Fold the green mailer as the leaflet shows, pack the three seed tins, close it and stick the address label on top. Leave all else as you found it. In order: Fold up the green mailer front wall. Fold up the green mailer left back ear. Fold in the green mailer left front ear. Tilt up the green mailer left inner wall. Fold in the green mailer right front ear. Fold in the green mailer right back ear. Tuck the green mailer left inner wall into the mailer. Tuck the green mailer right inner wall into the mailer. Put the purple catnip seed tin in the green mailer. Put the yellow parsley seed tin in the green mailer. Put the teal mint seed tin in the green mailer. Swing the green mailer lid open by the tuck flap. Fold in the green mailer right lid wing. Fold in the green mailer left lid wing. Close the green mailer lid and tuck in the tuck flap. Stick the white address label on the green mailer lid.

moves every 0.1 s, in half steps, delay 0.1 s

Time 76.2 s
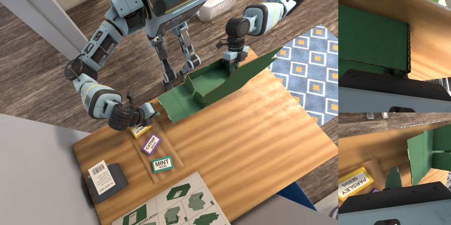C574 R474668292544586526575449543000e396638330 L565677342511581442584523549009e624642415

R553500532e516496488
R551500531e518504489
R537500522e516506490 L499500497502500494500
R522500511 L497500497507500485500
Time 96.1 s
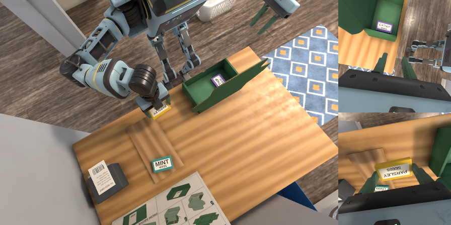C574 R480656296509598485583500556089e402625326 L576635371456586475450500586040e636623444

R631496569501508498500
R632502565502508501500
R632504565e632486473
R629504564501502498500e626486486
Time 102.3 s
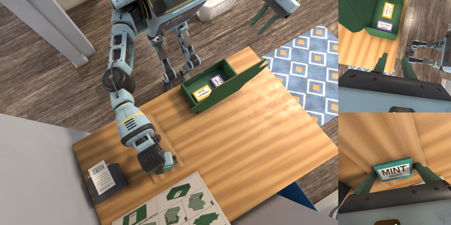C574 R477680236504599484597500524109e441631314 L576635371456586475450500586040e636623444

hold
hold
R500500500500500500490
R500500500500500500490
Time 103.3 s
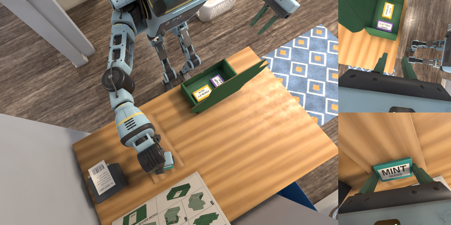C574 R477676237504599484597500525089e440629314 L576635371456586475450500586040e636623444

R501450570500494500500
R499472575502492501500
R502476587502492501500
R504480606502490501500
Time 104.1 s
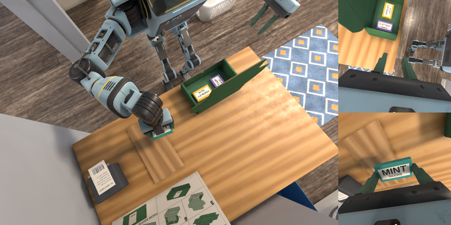C574 R479658271506598483593501536089e411624321 L576635371456586475450500586040e636622444

R564492629502486501500
R596496606502486501500
R620502584502488501500e601490465
R633504572e620488467
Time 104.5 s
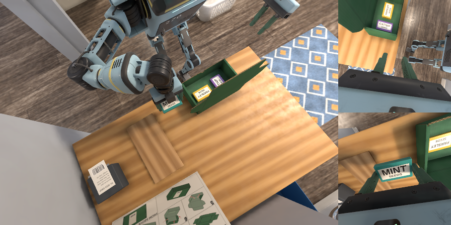C574 R492655301508598484589500547089e414623320 L576635371456586475450500586040e636622444

R632504565e629486476
R620504559
R600502549
R559500527
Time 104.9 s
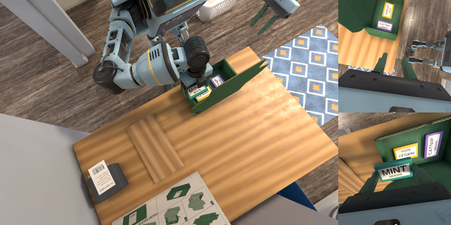C574 R517656314508599485587501549089e441621315 L576635371456586475450500586040e636623444

hold
R498500499
hold
hold
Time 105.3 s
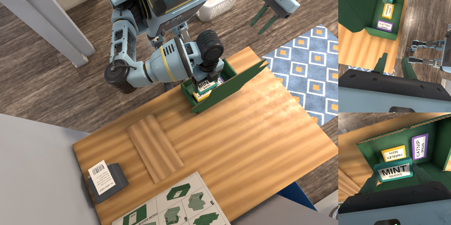C574 R527656319508598484587500549089e448620315 L576635371456586475450500586040e636623444

hold
R500534500
R500570500
R500584500
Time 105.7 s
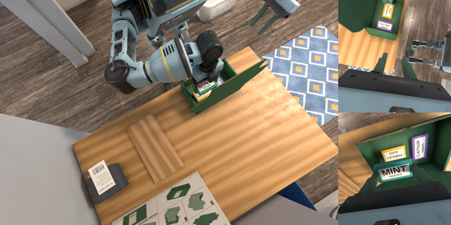C574 R527659319508598484587500549089e448622315 L576635371456586475450500586040e636623444

R500574500503500499500
R499556502
R499536502
R500518500
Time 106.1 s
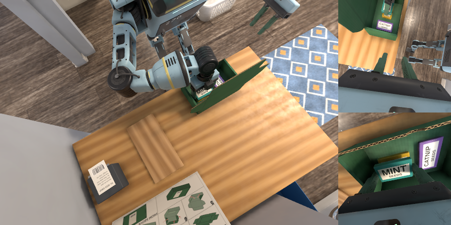C574 R527675319509599486587500549089e447630314 L576635371456586475450500586040e636623444

R502508501
hold
R500500500
hold
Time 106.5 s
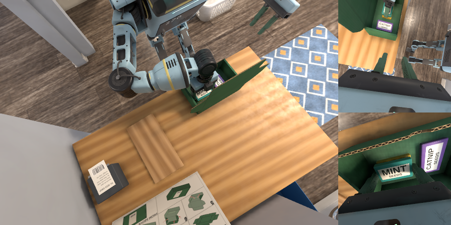C574 R527677319509599485587500549089e447632314 L576635371456586475450500586040e636623444

hold
R500500500500500500510
R500500500500500500503
R500500500500500500506
hold
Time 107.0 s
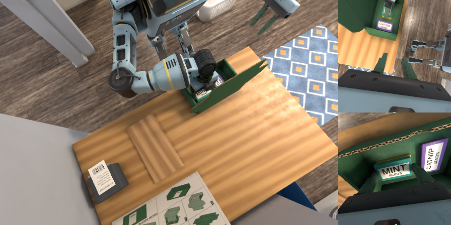C574 R527677319509599485587500549092e447632314 L576635371456586475450500586040e636623444

hold
hold
R500494500
R498464499
R496430501
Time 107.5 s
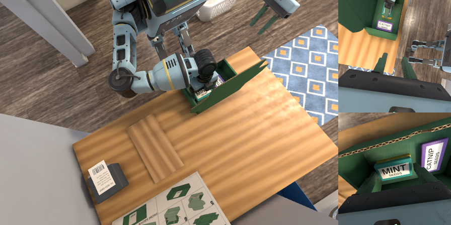C574 R527677319509599485587500549099e447631314 L576635371456586475450500586040e636623444

R491414501
R488412498502502501488e495448503
R479416493516518497500
R470420488532536491476
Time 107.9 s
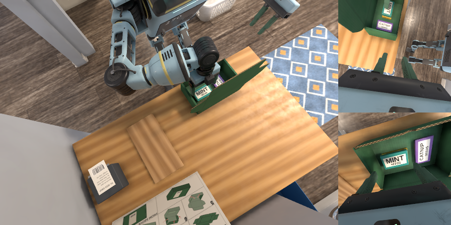C574 R526663319509599486587499549099e446623315 L576635371456586475450500586040e636623444

R455430482543548489500
R447436477548552488485
R439442474550552487500
R436446471550554487485
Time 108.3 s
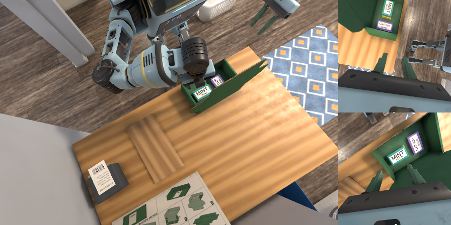C574 R516644316516598511597482515059e436620315 L576635371456586475450500586040e636622444

R436448471550554487500
R440452472548550488496
R456464480534536492500
R476480490518520495500
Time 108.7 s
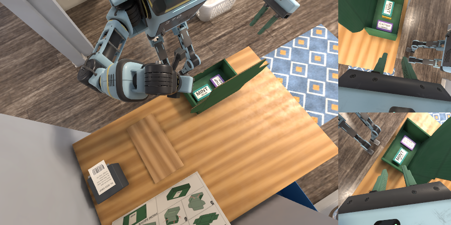C574 R503633310536587535592475469040e421622318 L576635371456586475450500586040e636622444

R492494498
R498500499502502501500
hold
hold
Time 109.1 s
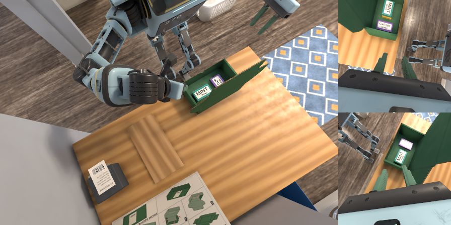C574 R500630308541583539588477458040e418622319 L576635371456586475450500586040e636622444

B496498500
B485492500
R497498501 B471485500
B460480501
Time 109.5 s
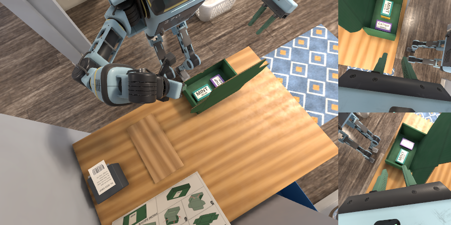C574 R497631310540583539588477458040e416622320 L573635373456586475450499586040e634622446

B457478501
B464481500
B477488500
hold
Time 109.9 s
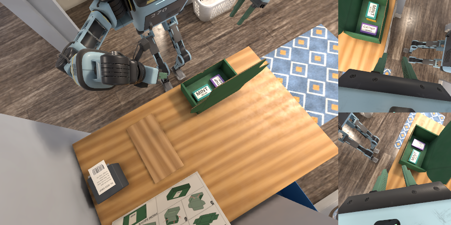C574 R480630322541583539588476459040e400622331 L556634384457587474450500586040e618622456

hold
hold
hold
hold
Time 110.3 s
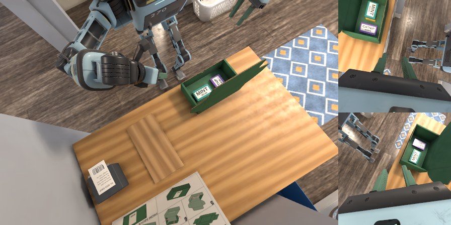C574 R481630321540583539588477459040e398622332 L557635384456586475450500586040e616622458

hold
hold
R536476474514514496500 L526490458
R570450447527528494503 L550478415500500500503
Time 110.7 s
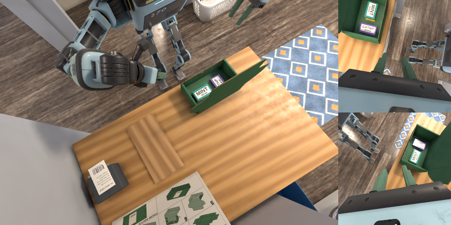C574 R481630321541582540587477457040e398622332 L557635383457586475450500586040e616622457

R585440433532534491500 L561476396
R586440435532534491500 L563476396
R583438438532534491500 L560474397e469472425
R583442438532534491500 L560474399
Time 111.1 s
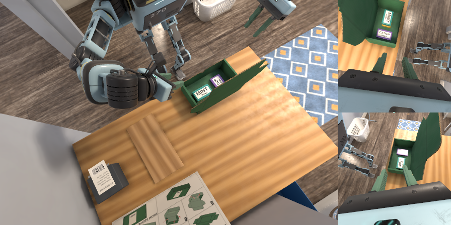C574 R496618309554571545575484436043e416618329 L568630364456586475450499586043e612620443

R583462445530532493500 L553480406
R582482453527528494500 L547486412
R569494463521524494500 L538498420499498497500
R545500479512516495500 L525518428
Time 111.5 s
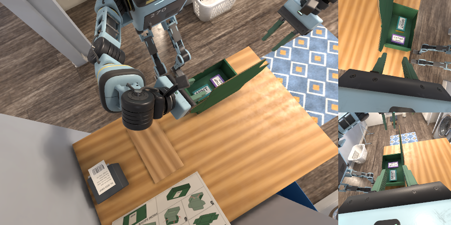C574 R515610296569556546556498417043e437611330 L580625342456586475450499587043e603614427

R523504488505510497500 L513524445
R508502494503504499500 L505516472
hold
L502500501500498500500
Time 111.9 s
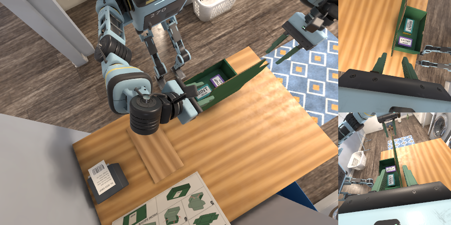C574 R519610294573553544551501414043e443610332 L583629333457587475449499586043e594612417

L500500500
hold
hold
R521516513 L488526492
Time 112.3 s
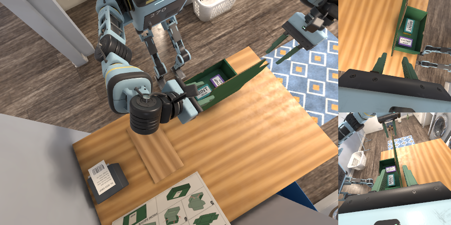C574 R519610294573553544551501414043e443610332 L583629333457587475449499586043e595612417

R542530526 L475550486
R551538531 L470562482
R548534528 L474556483
R530522518 L482536490
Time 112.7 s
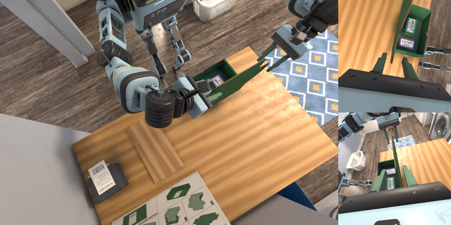C574 R528616299572553544551501414043e442615331 L578639330457587475449499586043e595617417

hold
hold
L500498500500500500479
hold
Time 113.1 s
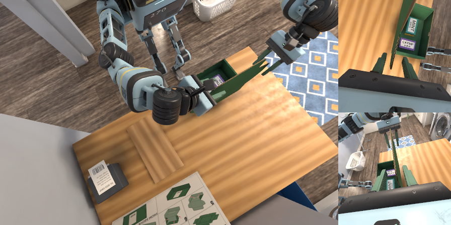C574 R530618301573553544551501414043e443617330 L576642329457587475449499586043e595620416

hold
hold
hold
hold
R499500502500500500479 L500500500500500500478
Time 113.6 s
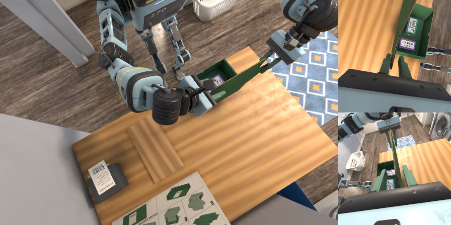C574 R530618301573553544551501414043e443617330 L576642329457587475449499586022e595620416

hold
R500500500
hold
hold
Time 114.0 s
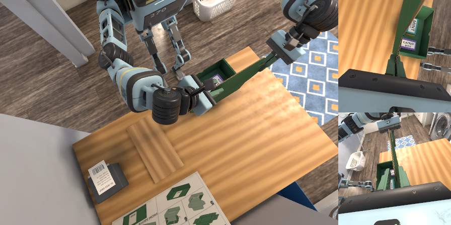C574 R530618301573553544551501414022e442617330 L576642329457587475449499586002e595620416

R500500500500500500478
hold
hold
hold
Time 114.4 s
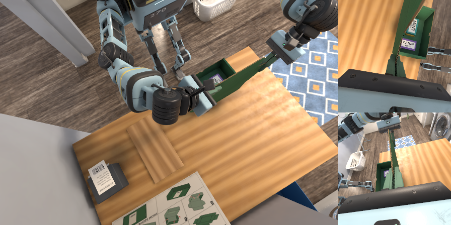C574 R530618301573553544551501414003e442617330 L576642329457587475449499586002e595620416

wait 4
L502500501
hold
hold
R496502505481500488500
R492502512463500478500e421530485
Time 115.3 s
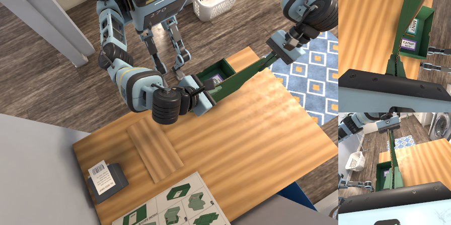C574 R530618301573553543551500414002e442617330 L576642329457587475449499586002e595620416

R487504515453500470500e410534486
R487506515445498468500
R489510515438498463500
R489512515435498460500
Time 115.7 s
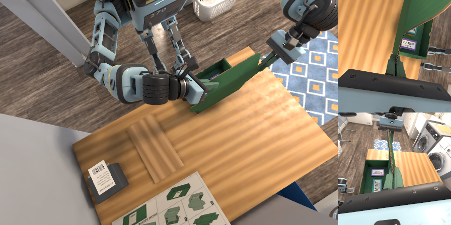C574 R529619304583549526547463420002e425624328 L576642329457587474449500586002e596620417

R488514513435500460500
R490516512435500460500
R491518510435500460500
R494520506435500460500
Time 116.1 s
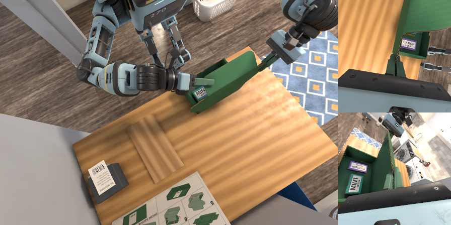C574 R527622307596529504527415454002e410636329 L576642329458587474449500586002e596620416

R494520504435500460500
R495518503437500461500
R497516501439500462500e514608534
R499516497441500462500e546632546
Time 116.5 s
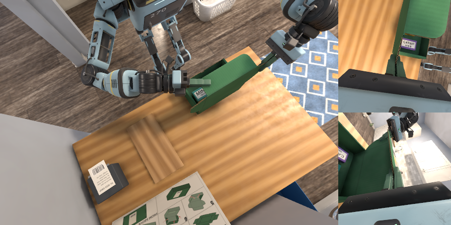C574 R526626308600505498505400493002e403652334 L576642329458587474449500586002e595620416

R500516494443500463500e570638558
R498512493462502475500e558596548
R497502497485502489510e524538522 L504502501
R497490501513502506500e472464483
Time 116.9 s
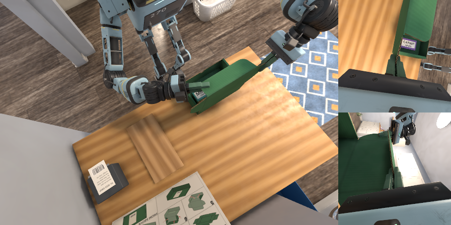C574 R527630308598483502483406530002e414676343 L576642329457587475449500586002e595619416

R501488504539500521500e439406455
R501486504551500531511e442384452
R501486503556500535500
R500482500560500536511
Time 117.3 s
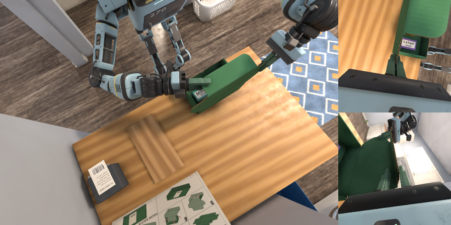C574 R526627308600498498498400504024e406661337 L576642329457587475449500586002e595619416

R501482496565500540500
R502480492568500543500
R485478495549500530500
R457478497523500514500
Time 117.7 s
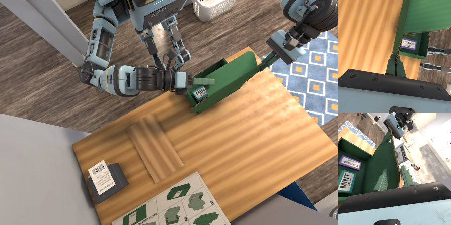C574 R526622307597526504525413458035e407643331 L577642329457587475449500586002e595619416

R438484491511502512500
R437486488513504519503
R447494475521508532500
R458504459531512548500
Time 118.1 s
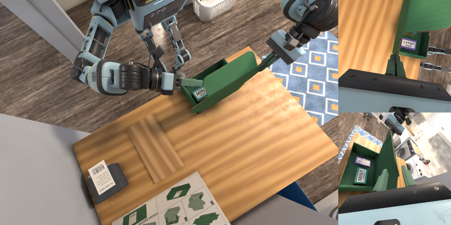C574 R514619305593537505534422448038e402637331 L576642329457587475449500586002e595619416

R466512447537514556500
R474518443539516556500
R484522446534514551500
R489522455530512545500
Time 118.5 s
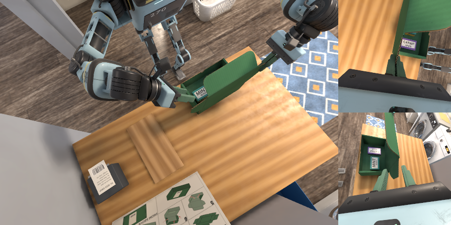C574 R507621295576564509550452428038e411624329 L577642329457587475449500586002e595619416

R494524460528510543503
R505532477526510542500
R523542495526510542500
R531550508519508531500
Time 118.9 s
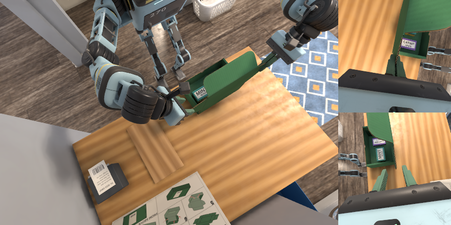C574 R506627287550583522553490416041e430613329 L576642329457587475449499586002e595619416

R533552515
R527556515
R524554516500502500479
R519540512
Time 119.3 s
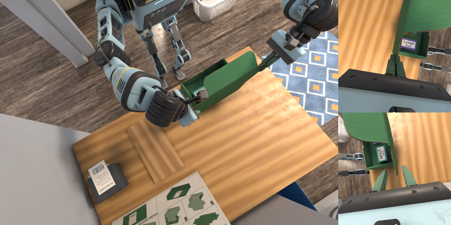C574 R512638290542587526551501414041e440615330 L576642329457587475449499586002e595619416

R511518506
hold
R500500500500500500480
hold
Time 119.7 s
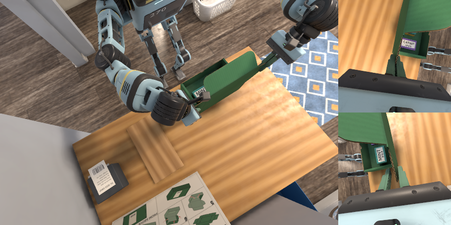C574 R514642291543587526551501414013e439618329 L577642329457587475449499586002e595619416

hold
hold
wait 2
R497498510501528503500 L496500507504474501500
R494498519505556504500 L489500513506448502500
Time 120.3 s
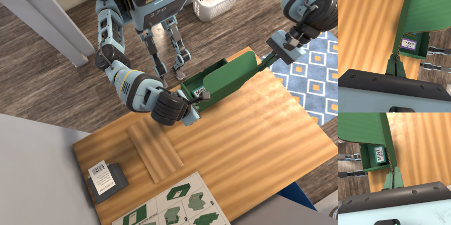C574 R514642291543587525549501413002e439618329 L577642329457587474447499585002e595619416

R491498527503564503500e411506495 L484500518504436501500
R494498525499564502500e429496498 L482502515501436498500
R496498524497566501500 L481502513499434497500
R499500523496566499500 L480502510497434497500
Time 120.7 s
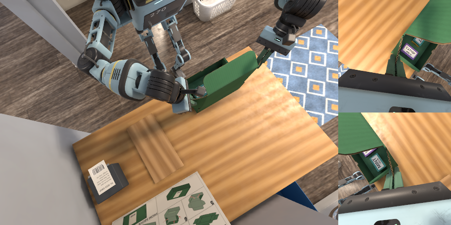C574 R513642296549587503503501400002e423620328 L573642333473587459414498552002e603620426

R501502523495566496500 L477504512493434496500
R500504525494566494500 L477506512491434495500
R502504526494566492500 L478506510489436496500
R503504524494566492500 L479506508489436496500
